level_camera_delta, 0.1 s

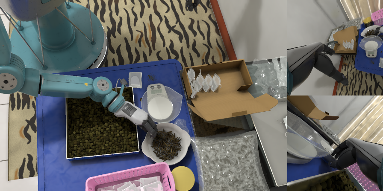R 64 946 278, 48 79 -38, 62 -61 -49, 20, tips 15 29 124, 21 64 126, 4 65 125. L 128 668 619, 0 100 0, -81 0 58, 96, tips 15 12 123, 21 -106 124, 4 -106 125. Camera 1427, 4 92 40, 100 -5 0

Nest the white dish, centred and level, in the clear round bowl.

R500500500t500499500i500500500
